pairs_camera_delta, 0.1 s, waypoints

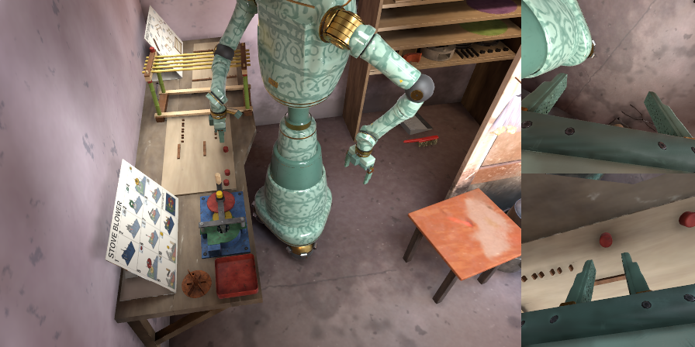R -173 -165 1692, 2 68 73, 9 73 -68, 38. L 416 -4 1651, -3 68 73, 55 62 -56, 110. Base. Camera 2020, -4 -68 -73

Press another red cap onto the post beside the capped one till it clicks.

R: position x=+9 y=+6 z=+10 rotation rx=+0.0 ry=-0.7 rz=-2.3 | L: position x=+0 y=+1 z=-1 | base forward=+0 left=+0 turn_left=+0.0
